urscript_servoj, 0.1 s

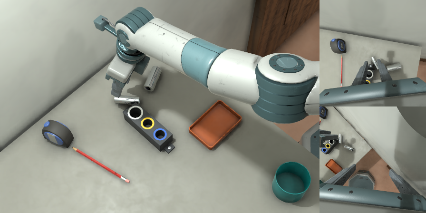R joints 95 22 -80 71 -89 103 -130, 721 -140 1060, 0 0 -100, 0 -100 0, 128. L joints 95 13 -115 52 -78 61 19, 845 130 890, 24 -5 -97, -32 -95 -3, 36. Torso joints 690. Camera 624 800 2012, 9 -48 -87, -99 -12 -4
servoj([1.6606, 0.3814, -1.3967, 1.2440, -1.5615, 1.7930, -2.2705]) # right
rq_move(0) # right
servoj([1.6548, 0.2275, -2.0127, 0.9124, -1.3549, 1.0692, 0.3394]) # left
rq_move(184) # left
set_torso([0.690])

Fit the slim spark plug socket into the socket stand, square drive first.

servoj([1.6278, 0.1790, -2.0469, 0.8564, -1.3736, 1.0468, 0.6319]) # left
